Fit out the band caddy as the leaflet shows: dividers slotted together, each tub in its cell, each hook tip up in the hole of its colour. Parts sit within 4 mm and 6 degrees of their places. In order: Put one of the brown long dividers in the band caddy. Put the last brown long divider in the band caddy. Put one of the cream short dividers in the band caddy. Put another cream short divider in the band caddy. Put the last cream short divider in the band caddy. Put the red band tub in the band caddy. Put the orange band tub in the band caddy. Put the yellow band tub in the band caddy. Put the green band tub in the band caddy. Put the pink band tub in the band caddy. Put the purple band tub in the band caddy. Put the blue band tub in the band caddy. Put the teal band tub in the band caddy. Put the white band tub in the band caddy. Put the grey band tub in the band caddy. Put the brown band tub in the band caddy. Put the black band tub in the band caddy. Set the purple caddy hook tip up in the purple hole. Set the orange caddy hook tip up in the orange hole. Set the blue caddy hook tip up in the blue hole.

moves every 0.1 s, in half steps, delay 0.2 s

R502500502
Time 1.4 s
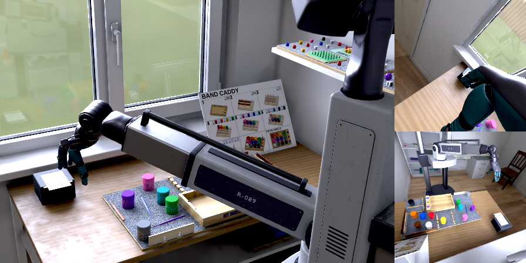C525 R417681571500600501430500572093t515490622i521603619m504605623r487605619l472601598e462637544

hold
Ri501500500r500493502l500498501
Ri502500500m501500500r500464501l501481507
Rm502500500r501442485l504457503
Rm502500500r503438464l509439482
Ri501500500r504460461l509451468
Rr503483471
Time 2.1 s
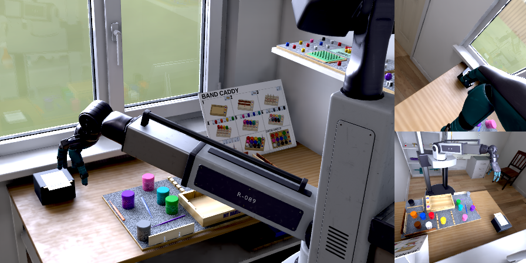C525 R417681571500600501430500572093t515490622i523603619m505605623r487572621l473582605e462637544

Rr501496487l503492483
Rl502498494
R500494502r500499498
R500482502r500499498l501500498e498484502
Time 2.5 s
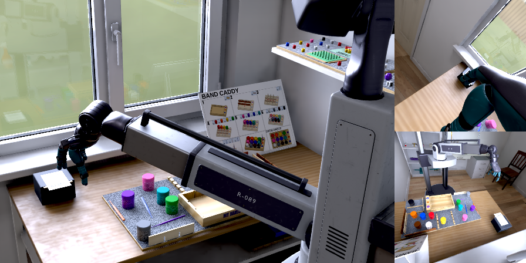C525 R417681571500600501430500572093t515490622i524603619m506605623r491532581l481533574e462637544

R501468504l501500499e500468500
R501456504r500500499e500458502
R502454502e500456500
R500458502e500458500
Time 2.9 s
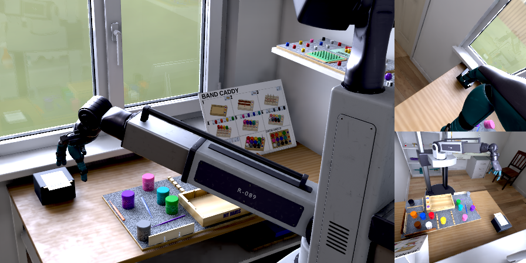C525 R417677571500600501430500572093t515490622i524603619m506605623r491531578l481532571e462633544

R500462502e500462500
R502468502e500468500
R502464502e500464500
R500458502e500458500
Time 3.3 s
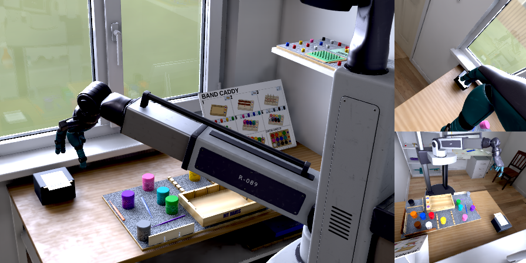C525 R417668571500600501430500572093t515490622i524603619m506605623r491531578l482532571e462624544

R500462502e498462500
R502466502e500466500
R501470504e500470502
R501484504
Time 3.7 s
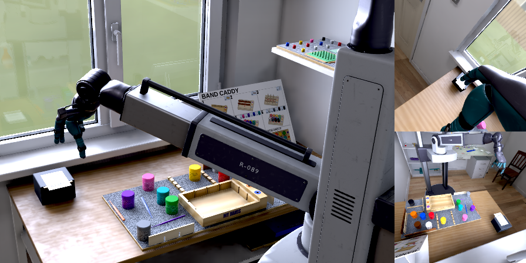C525 R417660571500600501430500572093t515490622i524603619m506605623r491531578l482532571e462616544

hold
hold
hold
hold
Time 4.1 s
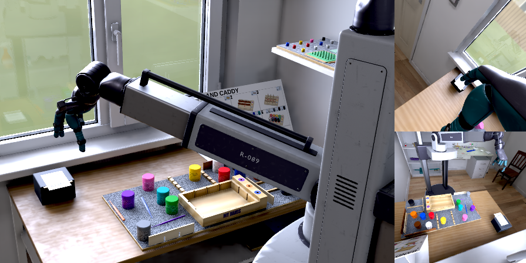C525 R417656571500600501430500572093t515490622i524603619m506605623r491531578l482532571e462612544

hold
B496496500
B488488500
B482481500
B483481500
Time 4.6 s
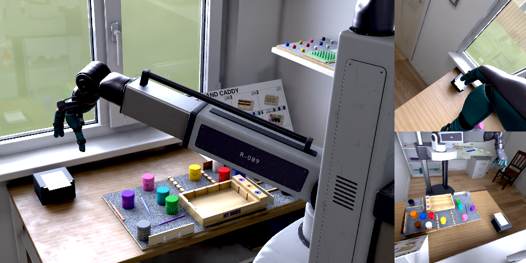C525 R418656571500600501430500572093t515490622i524603619m506605623r491531578l482532571e463612544

B490489500
hold
hold
hold
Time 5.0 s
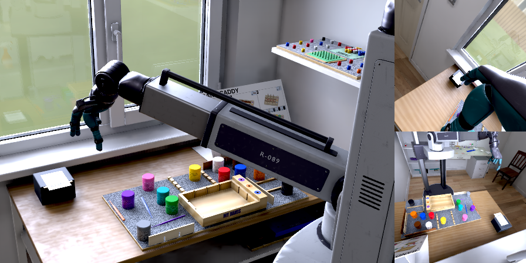C525 R429655572500600501430499572093t515490622i524603619m506605623r491531578l482532571e473612545

hold
hold
hold
hold
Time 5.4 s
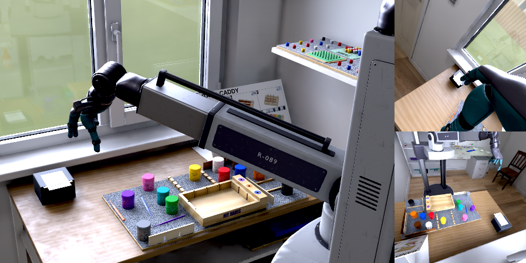C525 R427656571500600501430500572093t515490622i524603619m506605623r491531578l482532571e472612544

R515482508496510501500t500501500m500499500
R536466518491522505500t500505500i500496501m500496500
R566472533489532506500t500508500i500493502m500492500
R594486545485540506500t500510500i500491503m500490500
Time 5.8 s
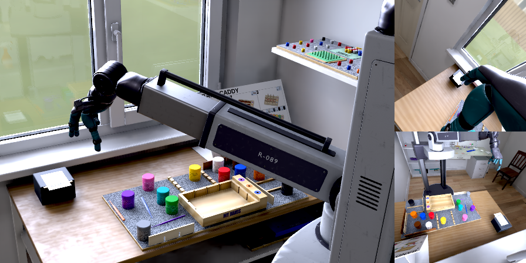C525 R429654572500600500432500574093t515490622i524603619m506605623r491531578l482532571e473611545

R609494552483546507500t500511500i500493502m500489500
R609498552483548507500t500511500i500493502m500489500
R610500550483548507500t500511500i500492501m500489500
R612502550483546507500t500509500i500490501m500489500
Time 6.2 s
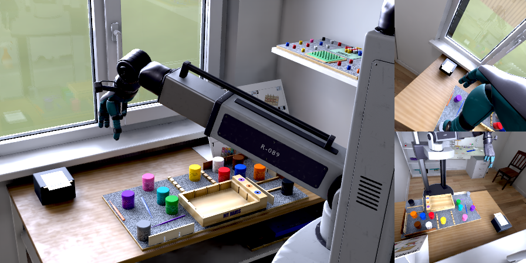C525 R444650578494599491452505587082t515499622i524596621m506596623r491531578l482532571e487607550

R613502552483546505500t500507500i500489500m500488500
R613500552483548505500t500506500i500489500m500488500
R612500550483548505500t500505500i500489500m500488500
R612502550483548505500t500505500i500489500m500489500
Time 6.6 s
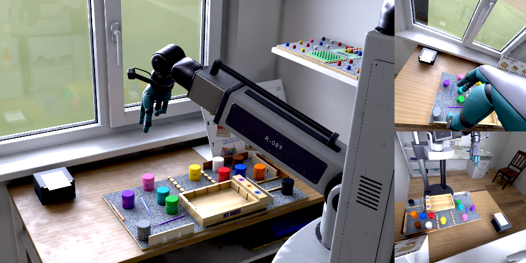C525 R470650589481596482488516598055t515512622i524583623m506581623r491531578l482532571e506607558

R613502550483548507500t500506500i500489500m500489500
R613502550483546507500t500507500i500489500m500494500
R612502550485546506500t500508500i500495500m500495500
R612502550483548505500t500509500i500495500
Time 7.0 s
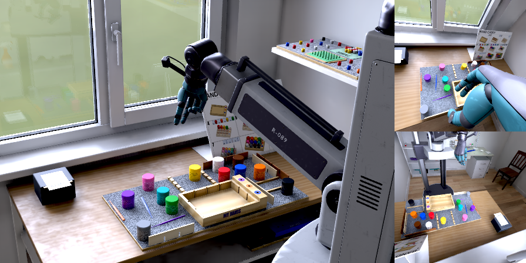C525 R494650599468592478522529593034t515519622i524570623m506566623r491531578l482532571e524606566

R612502548483548505500t500510500
R610502548483546505500t500506498i499495499m500497499r500500499l501500499
R608508548483546505500t502518493i498489497m500491496r500499496l501499497
R600518544485544506500t500502500i501500500m500501500r500500499l501500500
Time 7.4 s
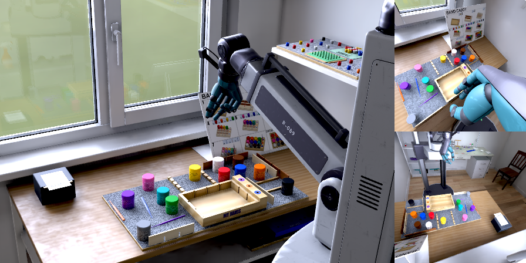C525 R518650609455587481549542576018t515529622i524562623m506561623r491531578l482532571e542605576

R574532534487538506500t500506499i500499500m500498499r500500499l501500500
R540538518489526502500t501511496i499496499m500495498r500499497l501500498
R515526508496514499500t499496502i500503501m500503501r500500501l500501501
hold
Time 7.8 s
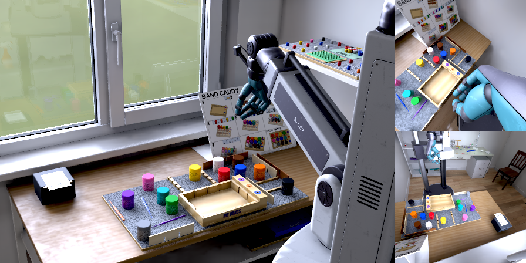C525 R538654618445582487567553552006t516537620i524558622m506559622r492531577l482532569e557608585

R500502502500500500500
hold
Rt500499500
hold
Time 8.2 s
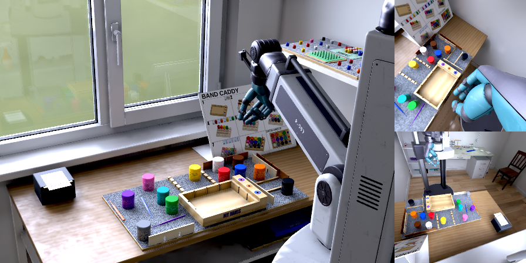C525 R540657619444582489570555547011t515535622i523561623m506561623r492531578l482533570e559610586

hold
R497500504
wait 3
B500496500
B498485500
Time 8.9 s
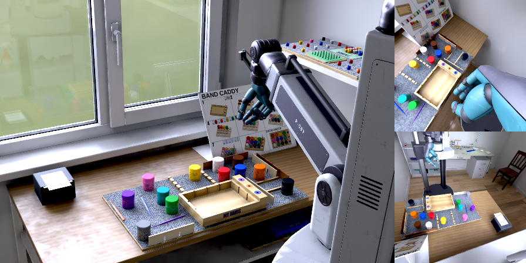C525 R540657619444582489570555547012t515534622i524561623m506561623r492531578l482533570e559610586

B497472500
B496465500
B497468500
B498480500
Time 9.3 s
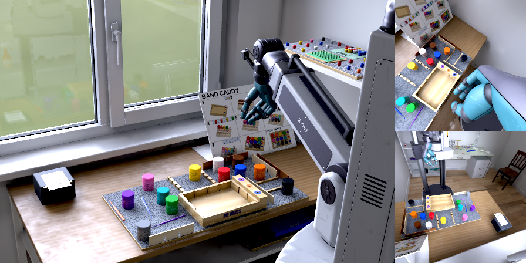C525 R544657622444582489570554547012t515534622i524561623m506561623r492531578l482533570e564610590

hold
hold
hold
hold
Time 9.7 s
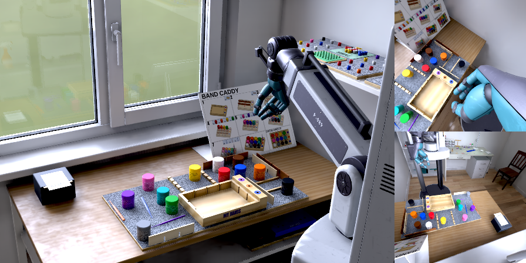C525 R553657629443582488569555547012t515534622i524561623m506561623r492531578l482533570e571610596

hold
hold
R498500502
hold
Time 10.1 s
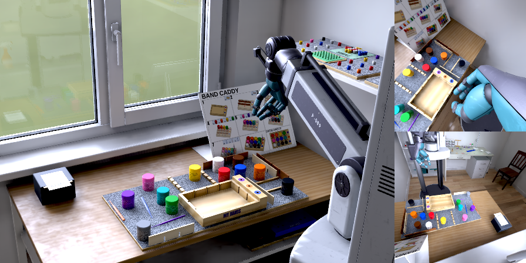C525 R552657629444582489570555547012t515534622i524561623m506561623r492531578l482533570e571610596

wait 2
R508520515501500496500
R515542531502500490500
R525564548502500486500
R531580560503502482500
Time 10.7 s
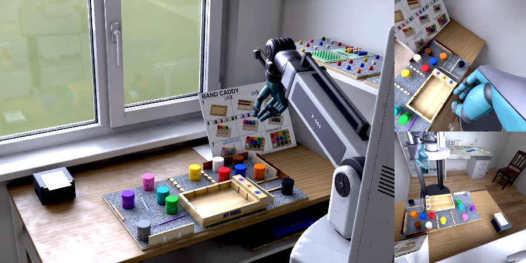C525 R553660631445583489571553547012t515534622i524561623m506561623r492531578l482533570e571611597

R536588565505502481500
R536592565505500479500
R536592565505500479500
R536594566505502479500
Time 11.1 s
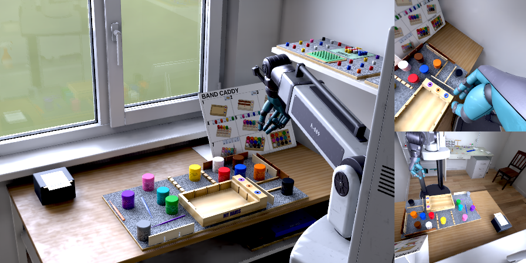C525 R561677643456589491577543548012t515534622i524561623m506561623r492531578l482533570e570624606

R536594566505502479500
R538594567506502477500
R538592567506502477500
R538592569505500479500
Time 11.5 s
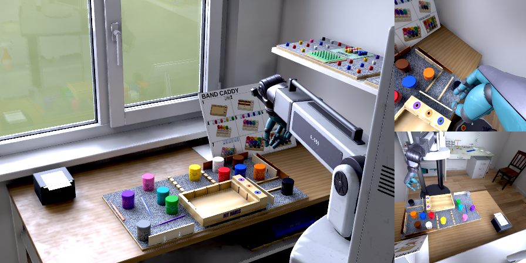C525 R570698657470595493583529548012t515534622i524561623m506561623r492531578l482533570e570641618

R538588569505500479500
R539586571505502479500
R542576578505502479500
R542562578507500481500
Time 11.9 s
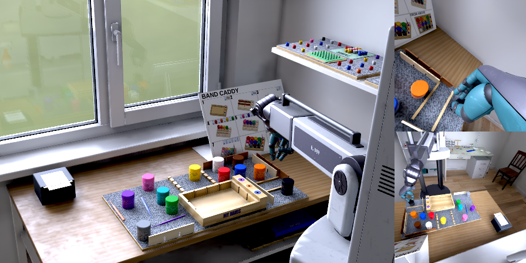C525 R579718672486599496586514549012t515534622i524561623m506561623r492531578l482533570e570659631

R533552558504500485500
R519542533504500488500
R508524515503500492500
hold
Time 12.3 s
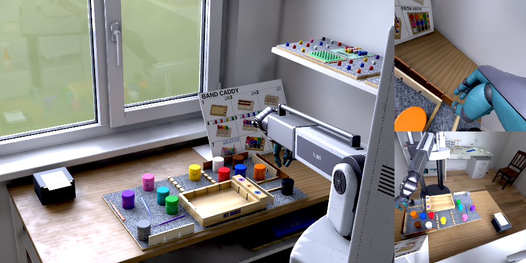C525 R587731686498600499587502549012t515534622i524561623m506561623r492531578l482533570e571674644

hold
hold
hold
R503500494500502500500
R506502491
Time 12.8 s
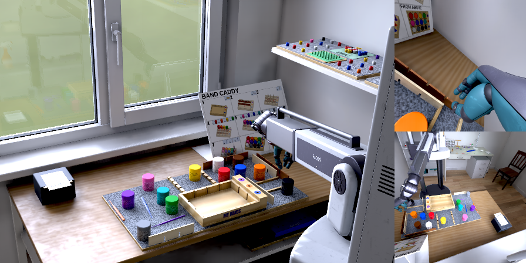C525 R588733687500600500587500549012t515534622i524561623m506561623r492531578l482533570e571678646

R503512492
R500522498
R500526500
R500526500
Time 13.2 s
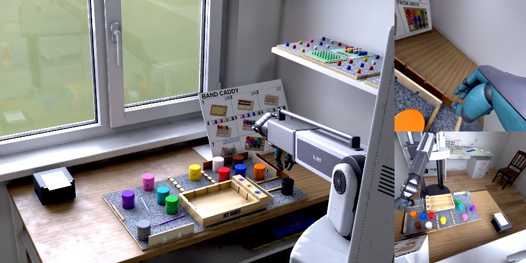C525 R589735685500600500588500548012t515534622i524561623m506561623r492531578l482533570e571679645

R500522500
R500518502t500502500i500498500m500499500
R500512502t500505500i500495499m500495500
R498508500
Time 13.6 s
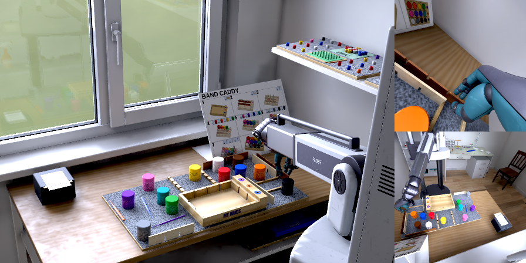C525 R589740685500600500588500548012t515534622i524561623m506561623r492531578l482533570e571683645

R498504500t500504500i500495499m500495500
Rt500504500i500496499m500495500
Rt500504500i500496499m500495500
Rt501507497i499497499m500497498
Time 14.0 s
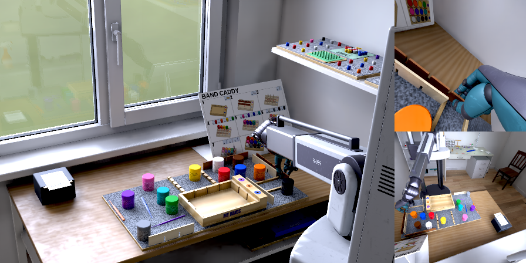C525 R589741685500600500588500548002t515539622i524556621m506556623r492531578l482533570e571685645

Rt503524487i497489496m499489493r500499497l501499498
Rt506538475i496482492m498482488r500499496l502499496
Rt507540471i495478490m498479486r500499496
Rt507539473r500499496l502499496
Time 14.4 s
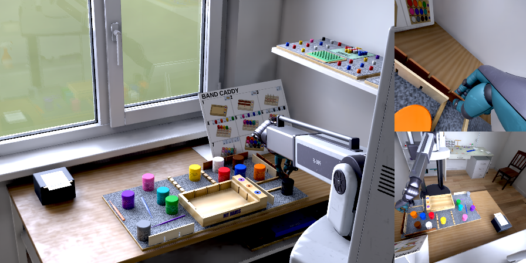C525 R589741685500600500588500548000t515541621i523555621m506554622r492531577l482532569e571685645

R500496500t507538473r500499496l501499496
R500474500r500499496
R498448500r500499496l501499496
R496428499500492500500r500499496l501500496
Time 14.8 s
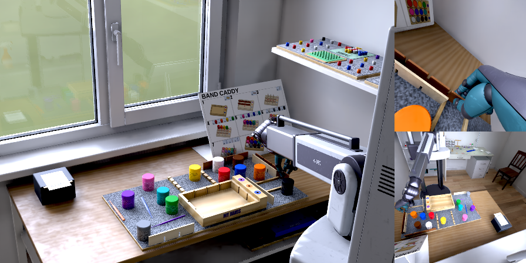C525 R589741685500600500588500548000t515541621i524554621m507554622r492529573l483531564e571685645

R489424494500480500500
R465438478502460500500r500499496l500500498
R441460462502442500500r500499496l500500498
R429480452502436500500
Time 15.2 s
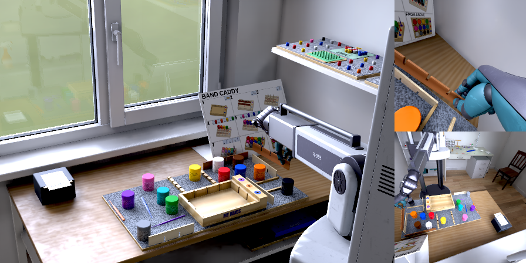C525 R587726684500600500582500557000t515541621i524554621m507554622r492528569l484530559e572673642

R425494450502436500500
R423500449502434500500
R423502449502434502500r500501498l500501500
R425502450502434502500
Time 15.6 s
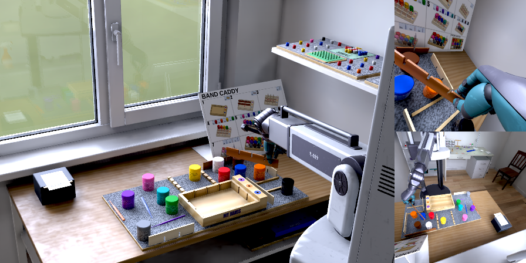C525 R572722674500600501547499588000t515541621i524554621m507554622r492528566l483530557e569668625

R423500449502434502500
R423500451502434502500r500501498
R423502451502436502500
R423506451502436502500
